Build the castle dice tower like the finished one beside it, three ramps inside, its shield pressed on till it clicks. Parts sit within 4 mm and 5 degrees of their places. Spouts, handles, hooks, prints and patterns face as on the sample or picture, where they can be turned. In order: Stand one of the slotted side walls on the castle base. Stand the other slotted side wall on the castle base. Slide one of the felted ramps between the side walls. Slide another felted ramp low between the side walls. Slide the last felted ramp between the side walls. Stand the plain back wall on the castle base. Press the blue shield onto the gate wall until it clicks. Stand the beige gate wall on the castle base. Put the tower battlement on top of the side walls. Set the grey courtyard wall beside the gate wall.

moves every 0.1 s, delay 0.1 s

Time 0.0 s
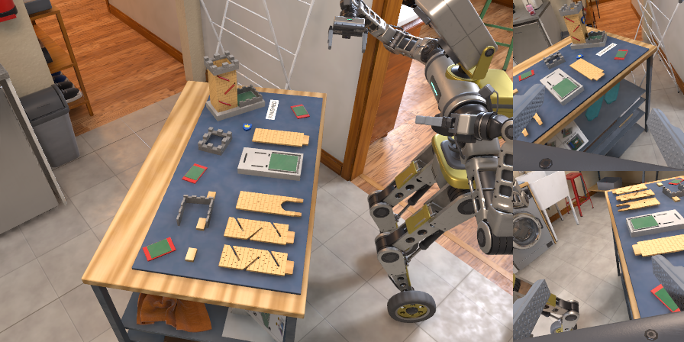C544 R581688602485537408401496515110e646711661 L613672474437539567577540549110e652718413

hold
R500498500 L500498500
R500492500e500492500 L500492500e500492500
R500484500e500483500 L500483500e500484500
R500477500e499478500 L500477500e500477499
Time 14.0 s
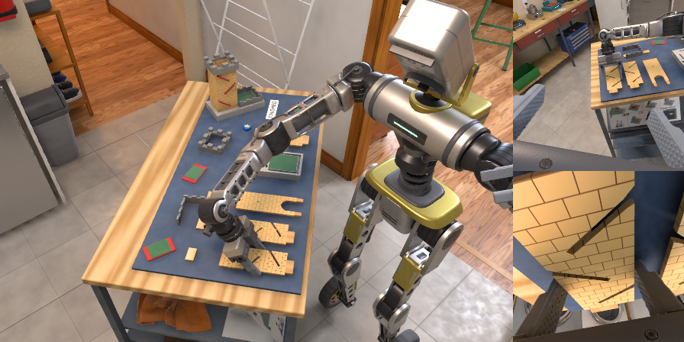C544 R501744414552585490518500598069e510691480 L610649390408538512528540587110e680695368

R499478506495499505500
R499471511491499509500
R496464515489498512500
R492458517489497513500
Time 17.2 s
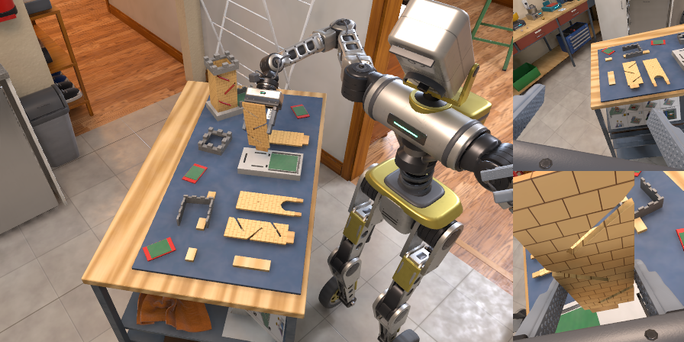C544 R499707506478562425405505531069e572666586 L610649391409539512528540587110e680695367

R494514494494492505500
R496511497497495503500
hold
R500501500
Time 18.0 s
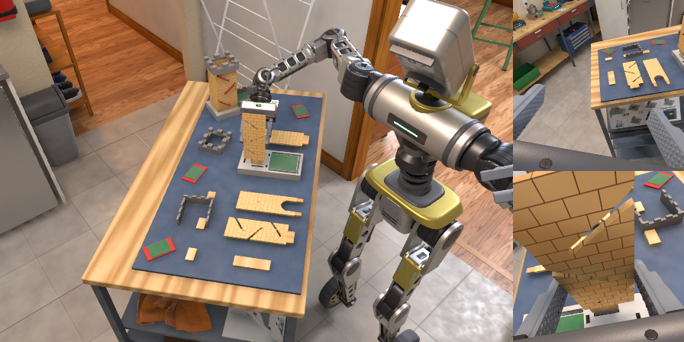C544 R497715503485553417402500518069e566673585 L610649390408538512528540587110e680695368

R501509502
R500508502500501501500
R500509501
R500510500500500500500
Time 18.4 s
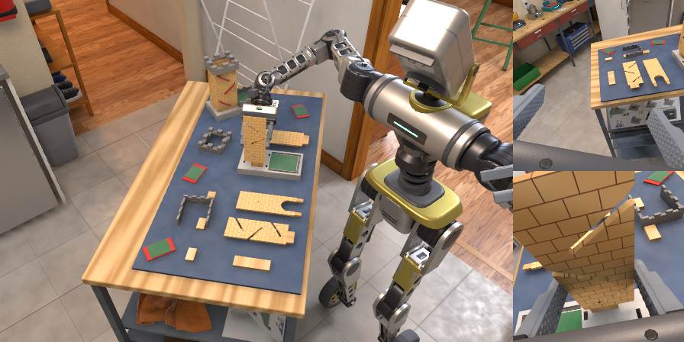C544 R497719503484552416402499519069e567675585 L610649390408538512528540587110e680695368

R500510500
R500510500
R500506500
hold
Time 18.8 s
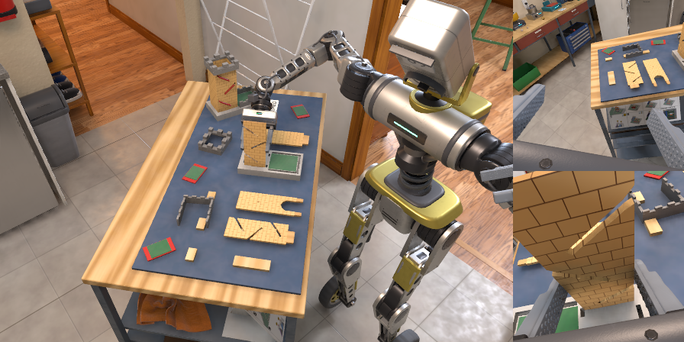C544 R497723503484552416402500518069e566675585 L610649390408539512528540587110e680695368

hold
R500501500500500500514
hold
hold
hold
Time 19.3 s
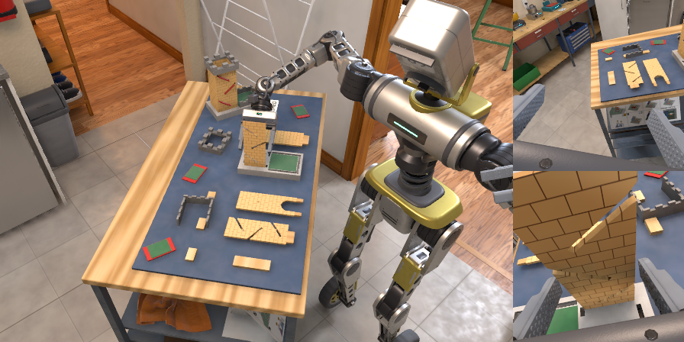C544 R497723503484552416402500518083e566675585 L610649390408539512528540587110e680695368

R501498503
R502494508
R502491512500500498500
R502490512500499495500
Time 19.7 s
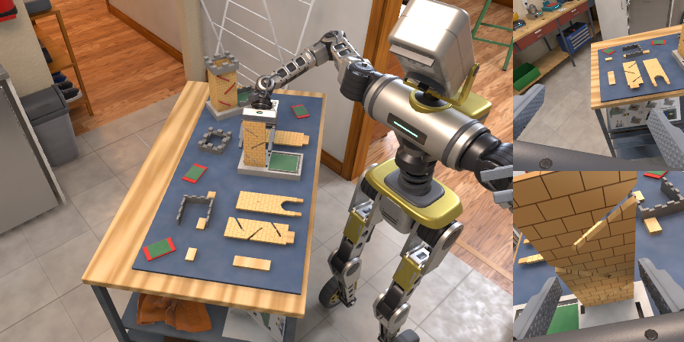C544 R498721506484552416402500518083e568675585 L610649390408538512528540587110e680695368

R500487510501497491500
R497481508501495487500
R493478508501495484500
R490478509502495483500
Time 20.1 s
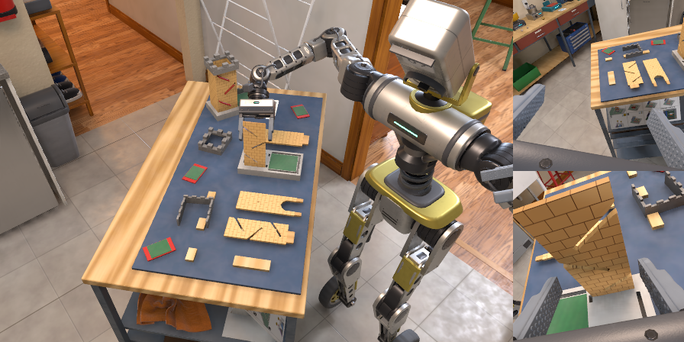C544 R498715510495554416402513514083e565672585 L610649390408538512528540587110e680695368

R489479509503495482500e468494494
R487481508504495482500e467496492
R487482504506496483500
R489483498507497483500
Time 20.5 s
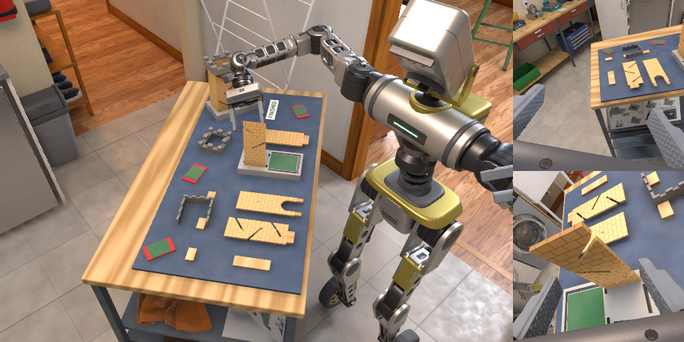C544 R493706514516557419408538508083e551669583 L610649390408538512528540587110e680695368

R490486494509498484503
R490489490510499485500
R491492487511500485500
R492494485512501486500
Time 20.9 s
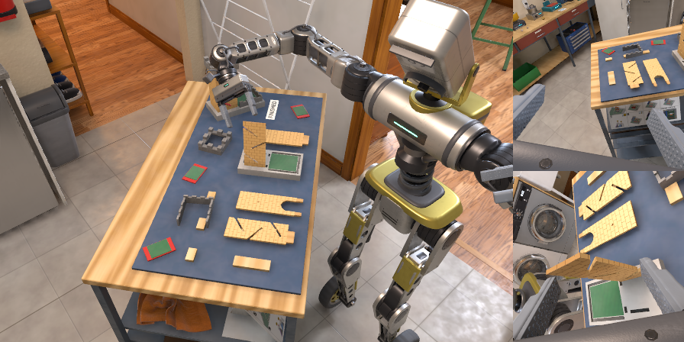C544 R488699512533560427420559512086e537666577 L610649390408538512528540587110e680695368

R492496483513502487500
R493499480513503488500
R495502478514504489500
R496505477515505490500
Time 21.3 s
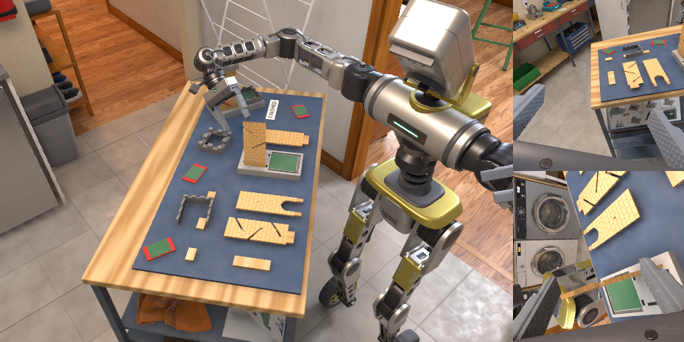C544 R484698503546566440436571529086e522665567 L610649390408538512528540587110e680695368

R497507475515506490500
R498509473515506491500
R500511472515507492500
R501512472515508493500
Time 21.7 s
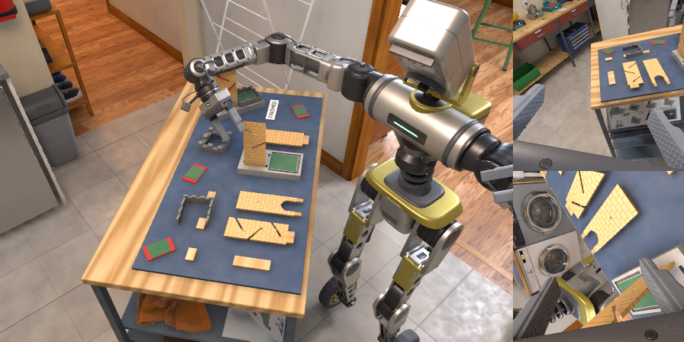C544 R483701493551570450448571548086e516665560 L610649390408538512528540587110e680695368

R502513472515508494500e486497478
R503514471515509494500e486495477
R504515470515510494500
R505516470515510495500
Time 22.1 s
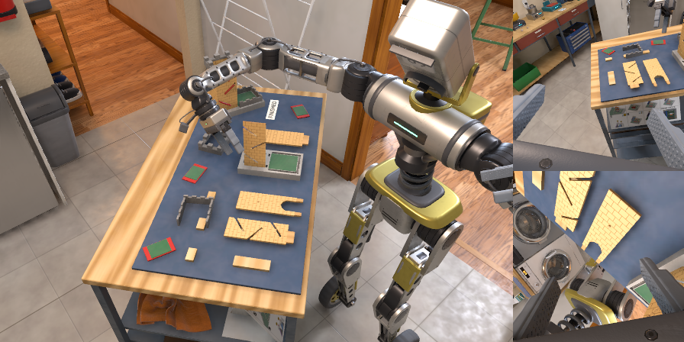C544 R484707479553576462465560572086e507663547 L610649390408539512528540587110e680695368

R508517468515510496500
R512517466515510496500
R515518465514511496500
R516518465514511497500
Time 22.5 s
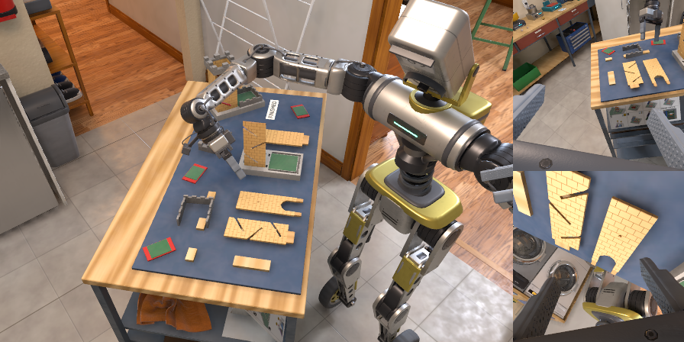C544 R487714466554579471479546586086e503663538 L610649391408539512528540587110e680695367

R516518466515511498500
R515519467515512498500
R514520470514512498500
R513519473514512498500
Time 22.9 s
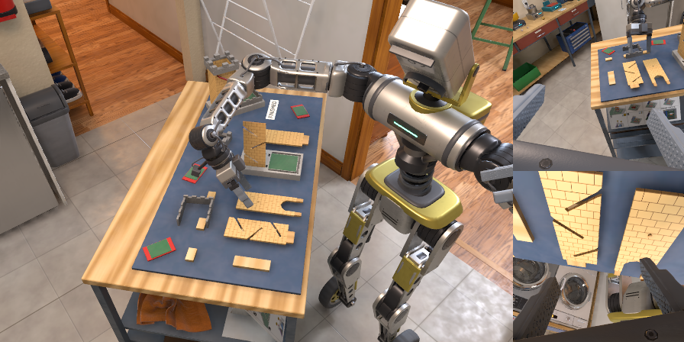C544 R494722451553583480497525597086e499664524 L610649390408539512528540587110e680695368

R511518478513511499500
R508516484511510499500
R505513490508508500500
R503508495505505500500
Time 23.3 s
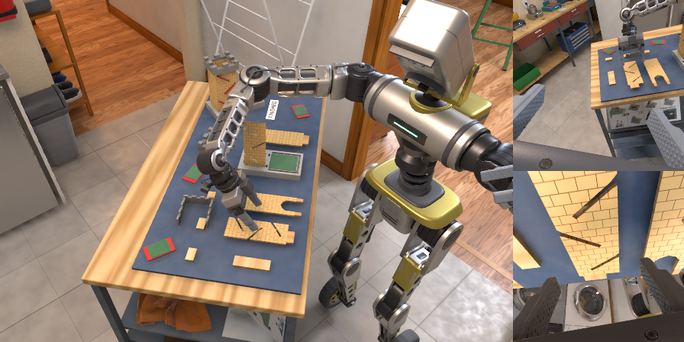C544 R499730441552584488514505599086e498666511 L610649390408539512528540587110e680695368

hold
R500501500
R500501500500500500500
hold
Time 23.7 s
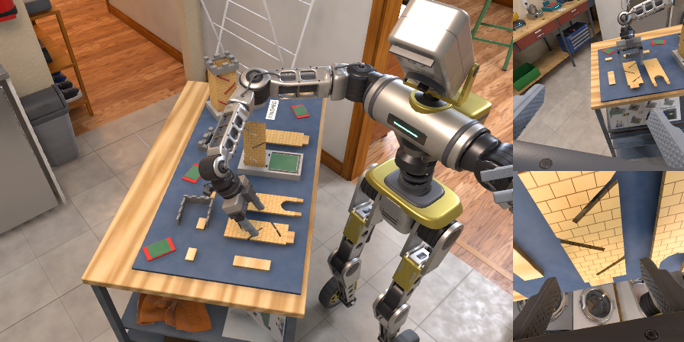C544 R500732439552585490518501598086e498667509 L610649390408538512528540587110e680695368

hold
R502507500
R504514499e500502496
R506520499e500505495
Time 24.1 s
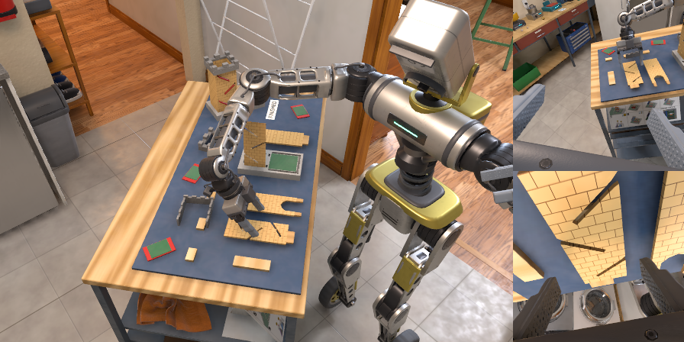C544 R500734439552585490518501598086e498667509 L610649390408538512528540587110e680695368

R505521499
R505519499
R504514499
R502507500
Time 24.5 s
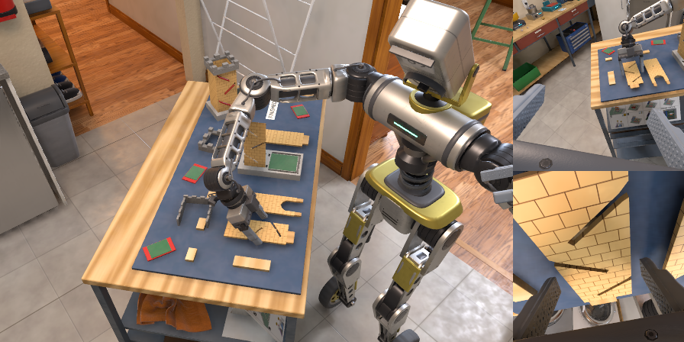C544 R503743439552585490518501598086e498671507 L610649390408539512528540587110e680695367

hold
hold
R500500500501500500478
hold
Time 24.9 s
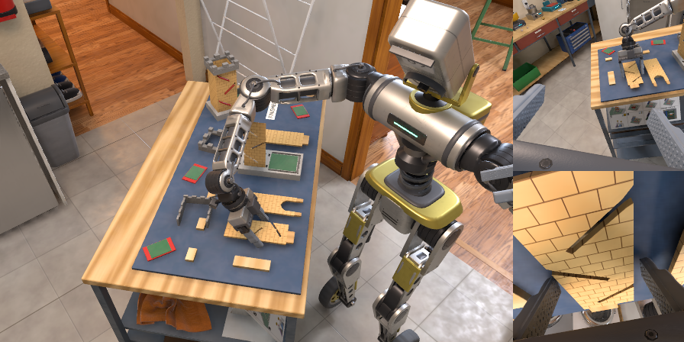C544 R503744439552585490518500598086e498671507 L610649390408539512528540587110e680695367

hold
hold
hold
R500500500500500500493
R500500500500500500504
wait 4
R500494500499500500490
R499488501498499501500
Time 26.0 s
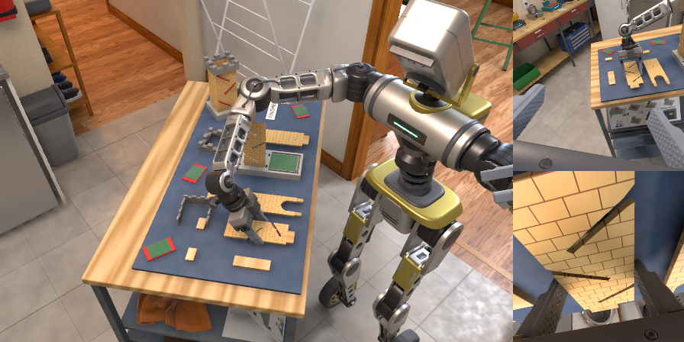C544 R503743439552585490518500598069e498671507 L610649390408539512528540587110e680695367

R494485505495496503500
R489483511492492505500
R482480518489489506500
R476478523489488507500
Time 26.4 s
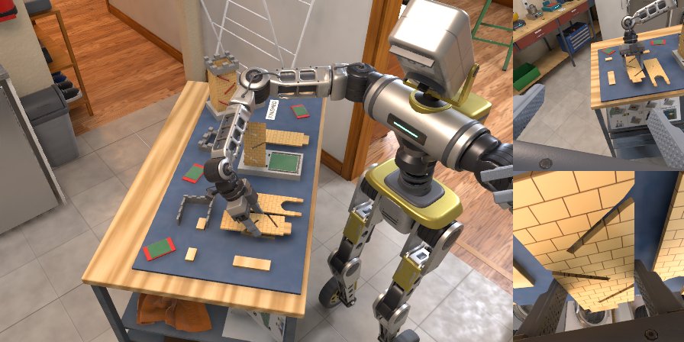C544 R500737442548587487509510599069e498668512 L610649390408538512528540587110e680695367

R471475526489488507500
R468474528489488507500
R467474530489488507500
R466475531490489508500
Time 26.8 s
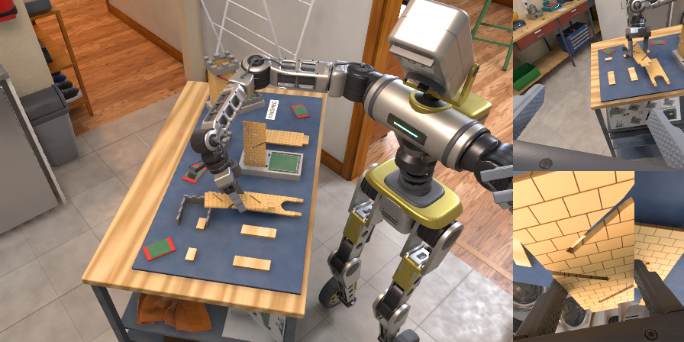C544 R487726454541589479489527596069e499664525 L610649390408538512528540587110e680695367

R466475532490489508500
R468475533490489507500
R473476532490489508500
R479479532490488509500
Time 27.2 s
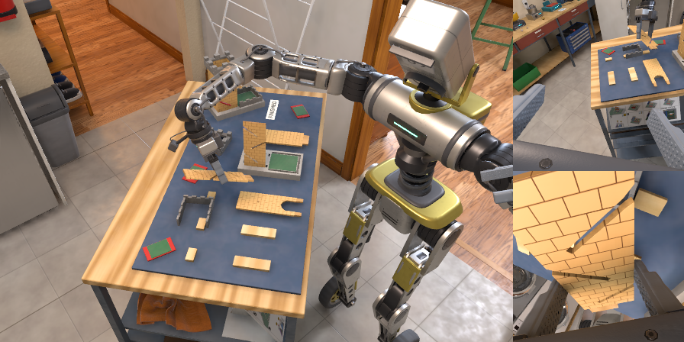C544 R472715469535589472470540587069e502662536 L610649390408538512528540587110e680695367

R483482533490488509500
R486484533489488509500
R489486533489489509500
R492487532489489509500
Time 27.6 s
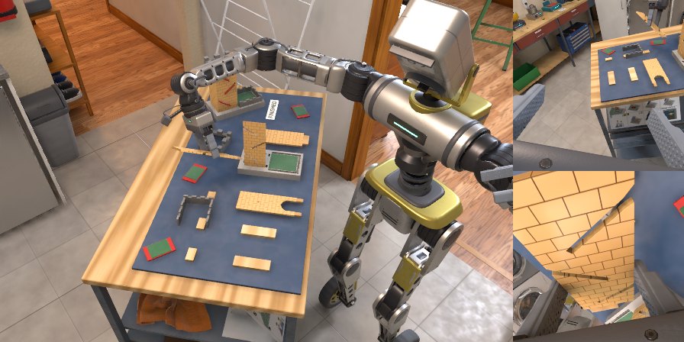C544 R465707483528588463449547572069e507662546 L610649390408538512528540587110e680695367

R496488531489489510500
R499490531489489510500
R501492531489490510500
R504494530489491511500
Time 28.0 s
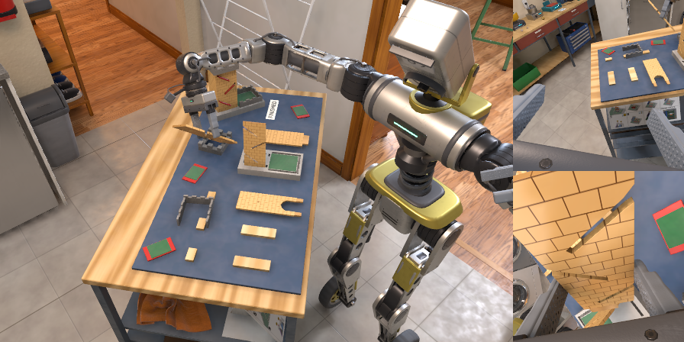C544 R464701499521584450429548552069e516663560 L610649390408538512528540587110e680695367

R508496528489491511500
R511498527489491511500
R514500526489492512500
R518502524489493513500
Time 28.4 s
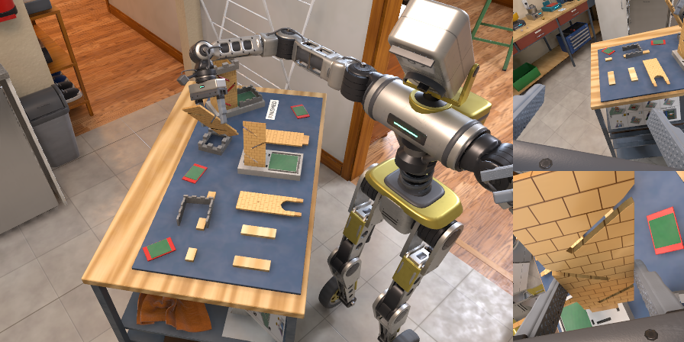C544 R468701511513578439415541534069e528665571 L610649390408539512528540587110e680695367

R522505522489494513500e539509525 Le499500500
R525507519489495513500
R528510514489496514500
R533513510490497514500
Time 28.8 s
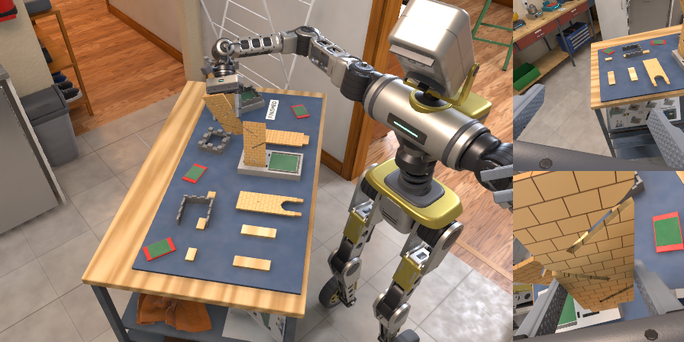C544 R479704520502569427406526521069e547669581 L610649391409539512528540587110e679695367

R539517501491498514500
R541520494492499513500e554519508
R536518494492500512500
R527514498493500512500
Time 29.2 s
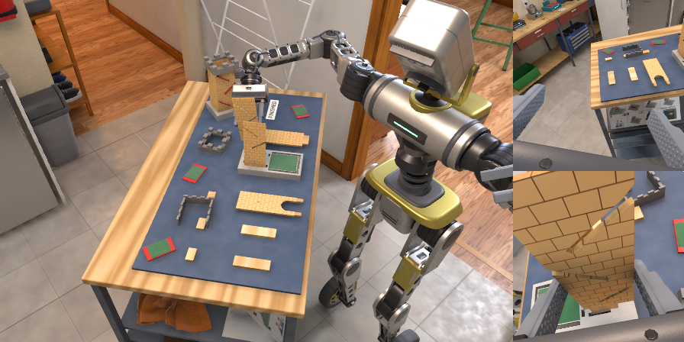C544 R496712519490558419402508518069e570677585 L610649390408539512528540587110e679695367

R515509500496500508500
R506505501498500504500
R501503501499500502500
R500501501
